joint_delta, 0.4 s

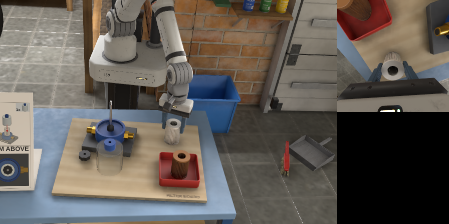R joints -27 37 96 0 46 -138, 563 261 76, 0 1 -100, -26 -96 -1, 56. Torso joints 459. Base. Camera 1702 205 972, -81 2 -59, -4 99 10

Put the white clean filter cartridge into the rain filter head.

R501482496500522499490
